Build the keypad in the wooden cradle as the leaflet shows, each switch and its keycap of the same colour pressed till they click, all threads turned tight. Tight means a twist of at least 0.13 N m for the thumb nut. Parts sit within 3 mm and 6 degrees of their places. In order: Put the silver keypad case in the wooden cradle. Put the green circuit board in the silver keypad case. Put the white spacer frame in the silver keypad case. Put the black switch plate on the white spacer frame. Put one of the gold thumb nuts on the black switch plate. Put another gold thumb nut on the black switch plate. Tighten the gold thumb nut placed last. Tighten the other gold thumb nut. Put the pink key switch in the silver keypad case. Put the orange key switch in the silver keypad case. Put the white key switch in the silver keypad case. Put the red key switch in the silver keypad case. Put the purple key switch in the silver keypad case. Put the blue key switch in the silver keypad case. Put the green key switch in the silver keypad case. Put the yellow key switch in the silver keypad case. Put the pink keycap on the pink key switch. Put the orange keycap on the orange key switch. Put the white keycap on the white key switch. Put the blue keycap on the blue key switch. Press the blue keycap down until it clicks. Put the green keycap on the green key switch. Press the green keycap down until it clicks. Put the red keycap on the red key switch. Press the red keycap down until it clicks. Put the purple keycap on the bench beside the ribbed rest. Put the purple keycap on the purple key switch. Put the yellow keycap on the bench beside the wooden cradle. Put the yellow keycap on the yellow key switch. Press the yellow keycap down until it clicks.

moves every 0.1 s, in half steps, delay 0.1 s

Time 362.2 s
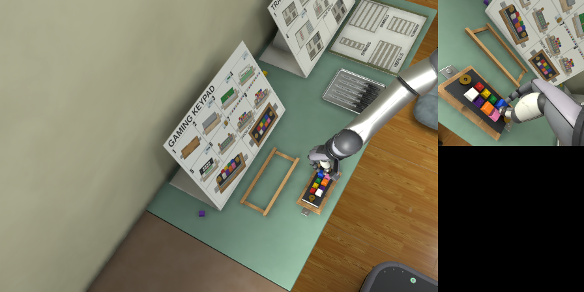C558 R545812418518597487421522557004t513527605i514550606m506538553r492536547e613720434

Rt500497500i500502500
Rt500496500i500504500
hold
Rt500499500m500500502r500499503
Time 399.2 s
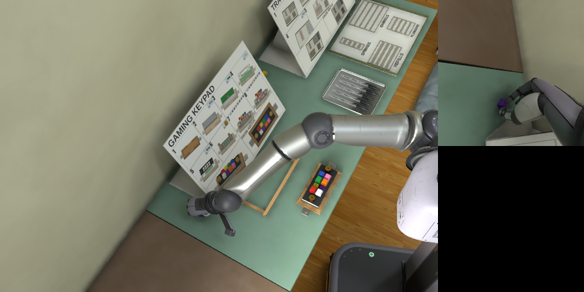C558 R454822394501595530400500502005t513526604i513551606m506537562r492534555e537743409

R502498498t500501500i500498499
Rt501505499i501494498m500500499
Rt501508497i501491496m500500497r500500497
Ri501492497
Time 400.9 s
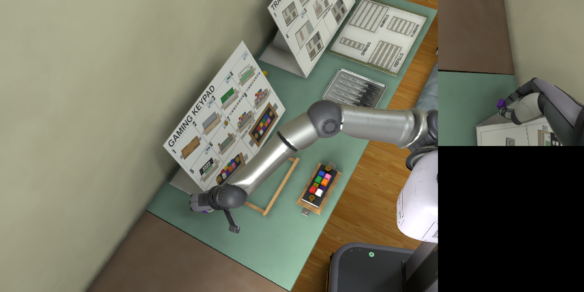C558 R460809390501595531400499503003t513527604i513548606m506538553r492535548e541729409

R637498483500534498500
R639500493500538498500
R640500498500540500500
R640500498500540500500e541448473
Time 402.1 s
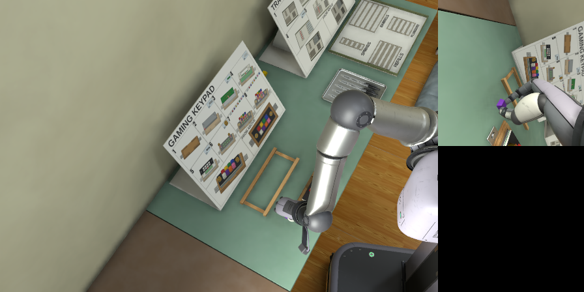C558 R519817386516595526415500553003t513527604i513548606m506538553r491535547e550712400

hold
hold
hold
hold
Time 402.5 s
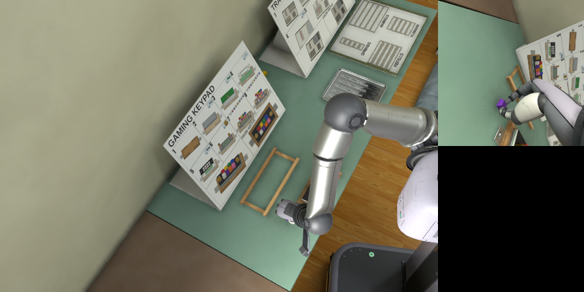C558 R519820386516595526415500553003t513527604i513548606m506538553r491535547e548715401

R500504500
R500510500
R500512498
R500510498
hold
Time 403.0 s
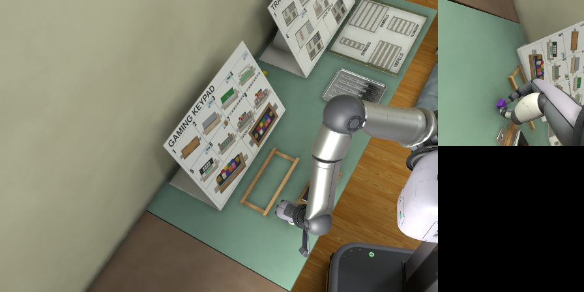C558 R519821386516595526415500553003t513527604i513548606m506538553r491535547e547716400

hold
hold
Rt501504499i501495498
Rt499500500i500499500
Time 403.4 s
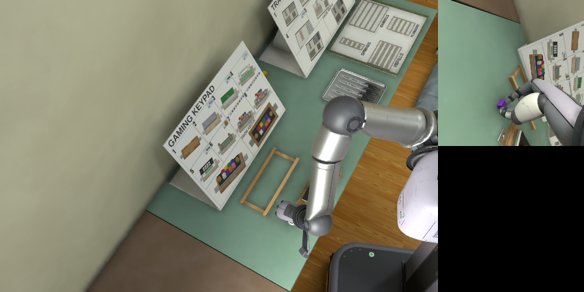C558 R519822386516595526415500553004t513527604i513548606m506538553r491535547e547716400

Rt500499500i500502500
Rt500498500i500503500
Rt500496500i499504500
Rt500495500i499507500m500500502r500499502
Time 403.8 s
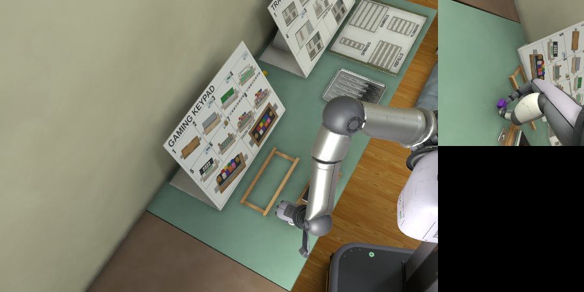C558 R519822386516595526415500553007t512525604i513551606m506538553r491535547e547716400

Rt500497500m500499505r500499504
Rt501500500m500499504r501498505
Rt500501500m500499505r500499505
Rt500501500m499501503r500500504
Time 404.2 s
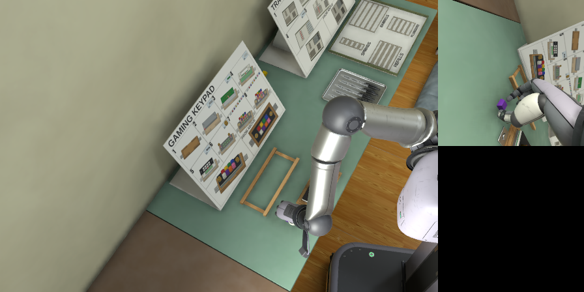C558 R519822386516595526415500553012t513522604i512557606m506537558r492533552e547716400

Rm499501503
Rm500500502r500500502
R500496500m500500502
R500494500
R502488500m500500501
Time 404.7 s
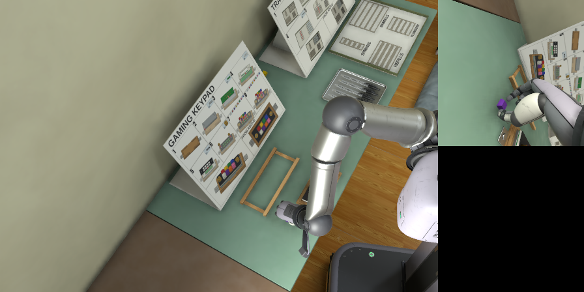C558 R519822386516595526415500553012t512522604i512558606m505537561r491533555e547716400

R502480500
R502478500498500502500
R500484500493500503500m500500501
R502492500486500508500
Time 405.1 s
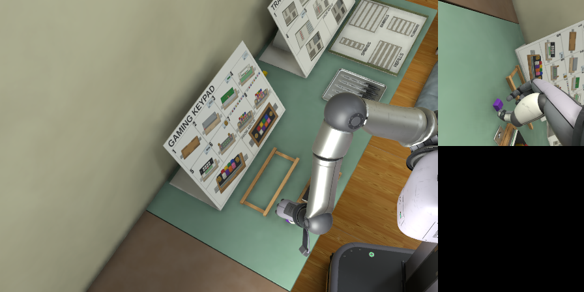C558 R519819386516595526415500553012t512522604i512558606m505537562r491533556e548714401

R502496502482500513500
R504498503477500516500
R504498503475500516500
R504498503475500514500
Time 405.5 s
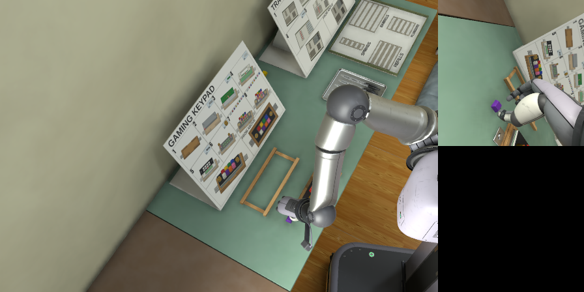C558 R519818386509598516415499553012t512522604i512558606m505537562r491533556e550712405

R502496502480500513500
R502498502484500509500
R502498500489500506500
hold
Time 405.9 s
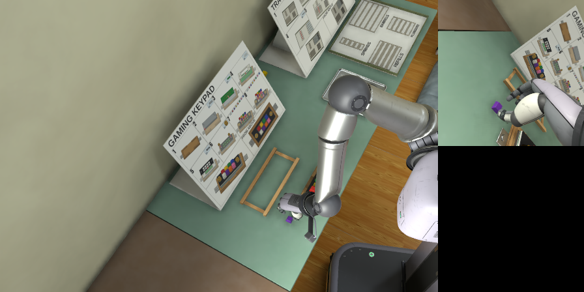C558 R519818386501600502415500553012t512522604i512558606m505537562r491533556e551710410

hold
hold
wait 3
R502506498500496502500
R504514499500492502500
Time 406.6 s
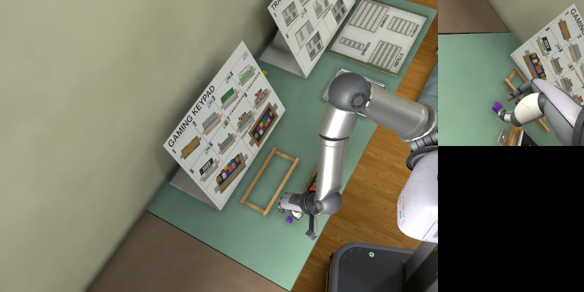C558 R519818386500600500415500553012t512522604i512558606m505537562r491533556e551710411

R504518499500492500500
R502518498
R500514498
R500510498
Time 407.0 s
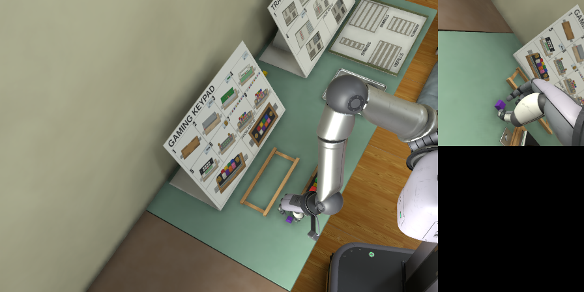C558 R520821386500600500413500550012t512522604i512558606m505537562r491533556e550712410

hold
hold
hold
Rt500503500i501494499
Rt500504500i501493499
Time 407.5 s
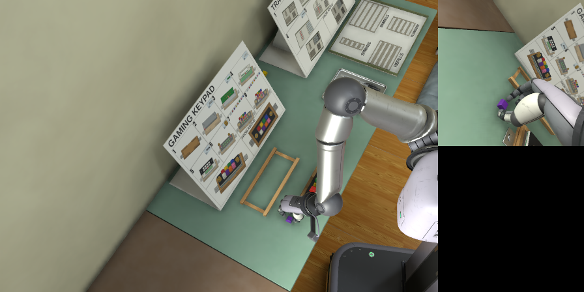C558 R520822386500600500413500550012t512522604i512557606m505537562r491533556e549713410

Rt500504500
Rt500504500i500496500
Rt500504500i500497500
Rt500500499i499500500
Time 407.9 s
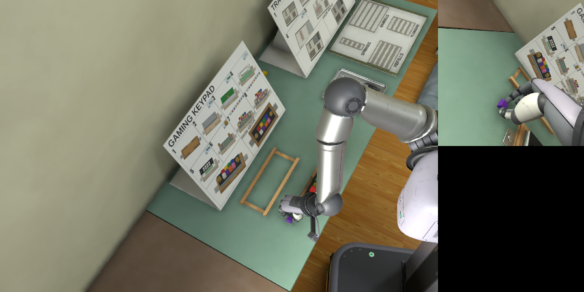C558 R520822386500600500413500550005t513526604i513551605m505537562r491533556e549713410

Rt501504499i501496499m500500499r500500499
Rt501507497i501493497m500500497r500500497
hold
Rt500508498i501493498m500500497
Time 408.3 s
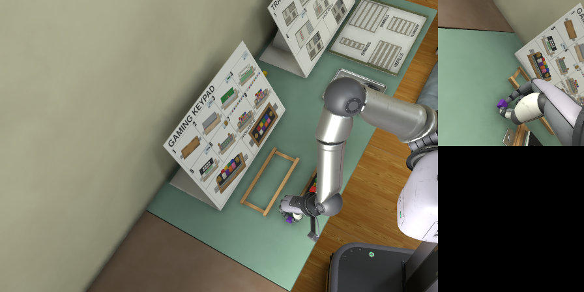C558 R520822386500600500413500550003t513527604i513550605m505537560r491534553e549713410

Rm500500497r500500498
Rr500500498
Rm500500497r500500498
Rt501507498r500500498
R500496500
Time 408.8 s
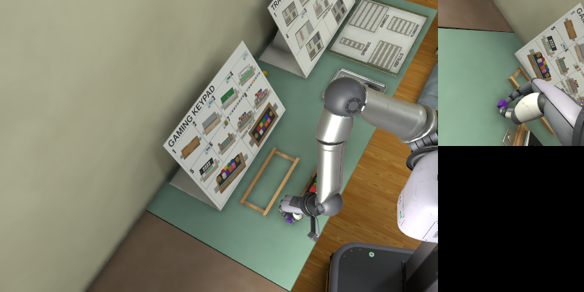C558 R520822386500600500413500550003t512528604i513550605m505537556r491534551e549713410

R500482500m500500498r500501498
R500464500
R502438498
R502420498i501492497m500500498r500501499
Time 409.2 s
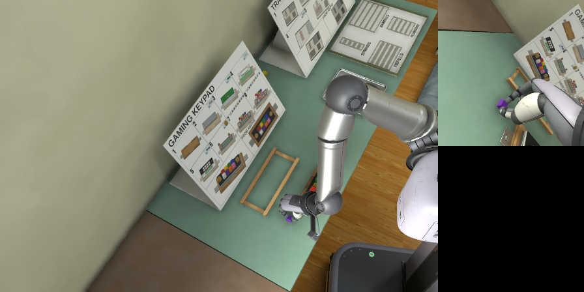C558 R520819386500600500413500550003t513527604i513550605m506537555r491534549e551711411

R502418498
R500428498
R500446498t501508498i501493498r500501499
R500464498
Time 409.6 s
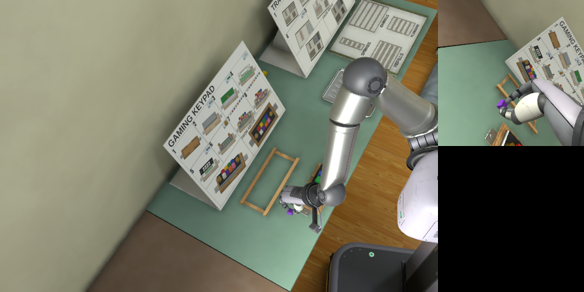C558 R520806386500600500413500550003t513527604i513549605m506537553r491535548e560702415

R500480500
hold
hold
hold
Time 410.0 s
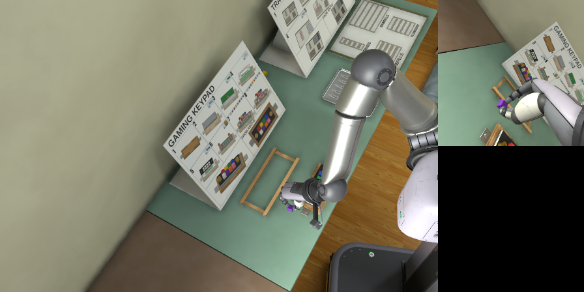C558 R520801386500600500413500550003t513528604i513550605m506537553r491536547e563699417

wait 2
B498497500
B492487501
B485474502
B478462502
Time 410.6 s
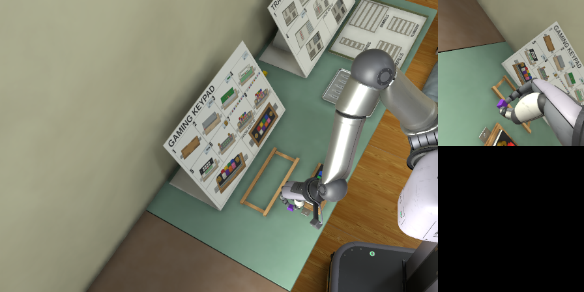C558 R522802388501600501413500549003t513528604i513550605m506537553r491536547e567699421

B473454502
B471451502
B472453502
B476460502
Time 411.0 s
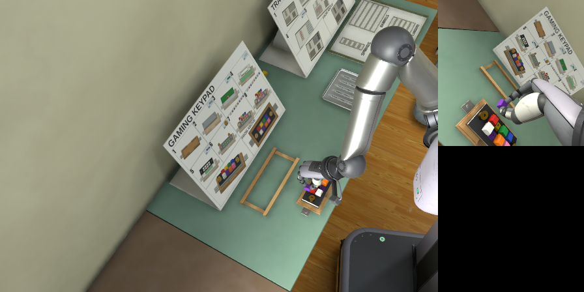C558 R537801406500600500413500549003t513528604i513550605m506537553r491536547e582699438

B483471502
B491484501
hold
hold
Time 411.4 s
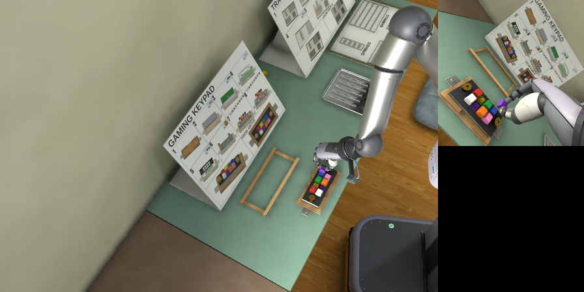C558 R546801415500600500413500549003t513528604i513550605m506537553r491536547e588699445

hold
hold
hold
hold
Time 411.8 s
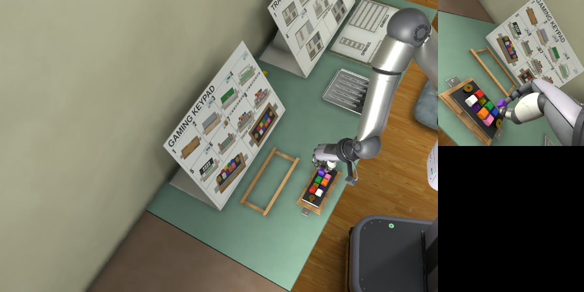C558 R545801415500600500413500549003t513528604i513550605m506537553r491536547e588699445

hold
hold
hold
hold
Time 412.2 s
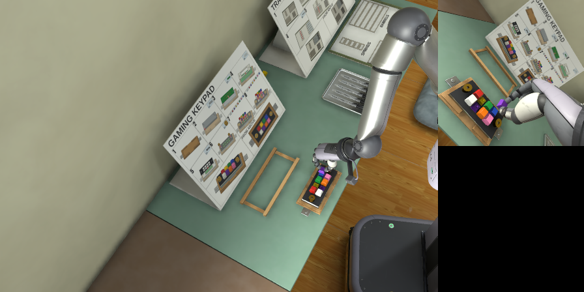C558 R545801415500600500413500549003t513528604i513550605m506537553r491536547e588699445

R500510488500502500500
R500522476500504500500
R500534465500506500500
R500540464500508500500
R500536474
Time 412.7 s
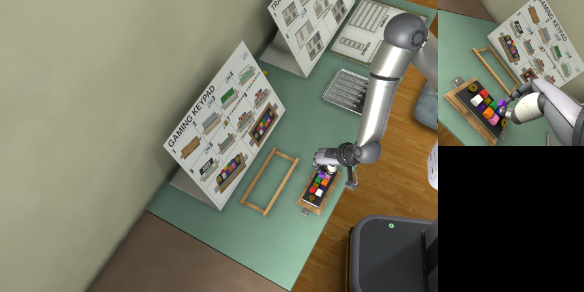C558 R545804412500600500414500550003t513528604i513550605m506537553r491536547e585701442

R500526486
R501514494
hold
hold
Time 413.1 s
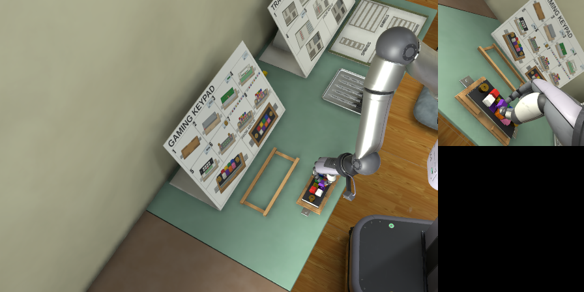C558 R545810408500600500415500553003t513528604i513550605m506537553r491536547e581705437

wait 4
R501502496500502500500
R501504492500504500500
R501510492
R501512494
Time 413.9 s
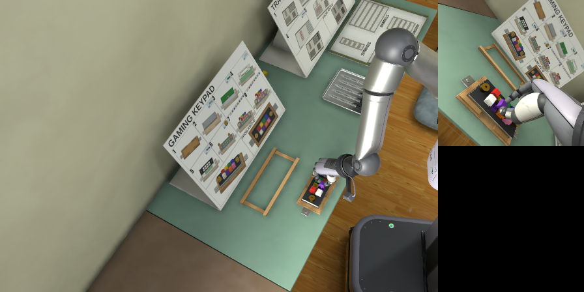C558 R545810408500600500415500553003t513528604i513550605m506537553r491536547e580705436

R500512498
R500510500
R500508500
R502506500
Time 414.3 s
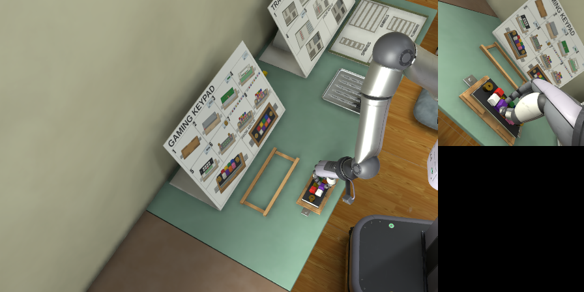C558 R545813407500600500416500554003t513528604i513550605m506537553r491536547e579707435

Rt500507498i501492497
hold
R500500498
hold
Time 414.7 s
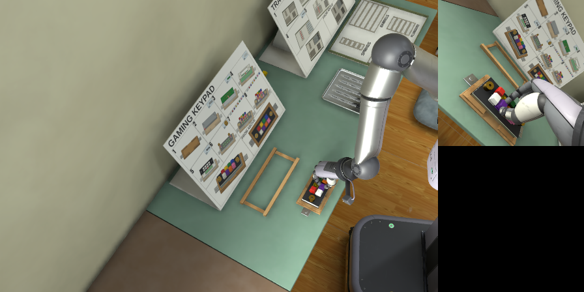C558 R545813407500600500416500554003t512528604i513549605m506537553r491536547e578707435

hold
R500504500
R500508500
R500510498
